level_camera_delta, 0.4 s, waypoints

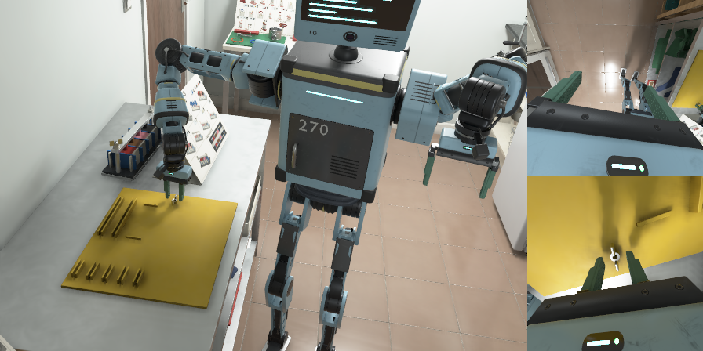R -232 1090 1548, -1 100 1, -97 -1 24, 39. L 463 624 988, 0 100 0, -94 0 33, 110. Base. Camera 1130, 4 54 84, 100 -7 0

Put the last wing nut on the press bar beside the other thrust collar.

R500516500501499500500 L500501500 B501500500
